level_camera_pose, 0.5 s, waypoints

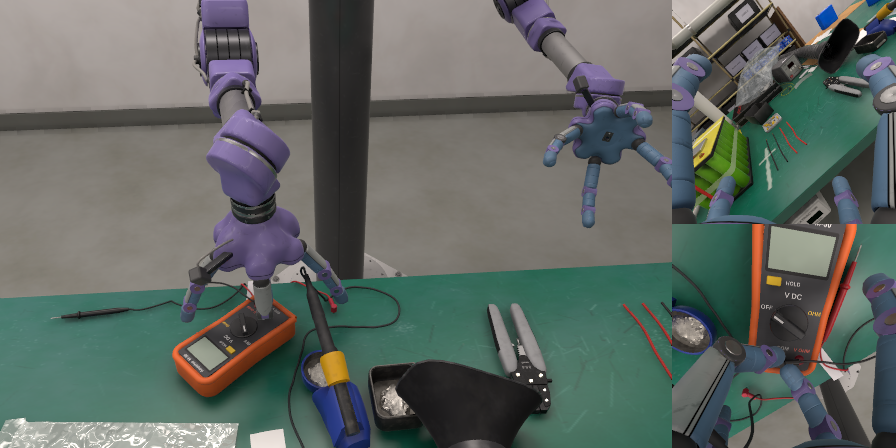R -110 666 639, 0 100 0, -16 0 99, 3, tips 0 -12 174, 116 0 177, -4 10 173, -119 0 176. L 477 566 853, -22 7 -97, -97 -13 21, 195, tips 0 110 179, 110 0 179, 0 -110 179, -110 0 179. Camera 723, 0 62 78, 100 0 0
R473666410500600500484500599003t500500500i500500500m500500500r500500500 L619642463478507403403487521195t500500500i500500500m500500500r500500500

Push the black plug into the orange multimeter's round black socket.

R473667409500600500449500586000t500525481m506464468r502500500
